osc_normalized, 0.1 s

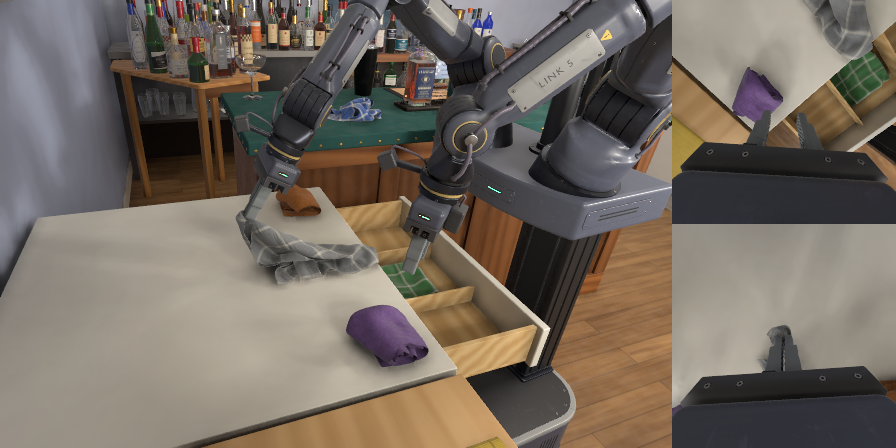R 672 -43 912, 48 -5 -88, -10 -99 0, 2. L 472 211 919, 10 -13 -99, -78 -62 0, 37. Base. Camera 837 680 1301, -37 -79 -49, -91 41 4

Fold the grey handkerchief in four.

[0.050, -0.027, -0.049, 0.000, -0.003, -0.011, 0.92, 0.009, -0.042, -0.023, 0.000, 0.000, 0.000, 0.33, 0.000, 0.000, 0.000]
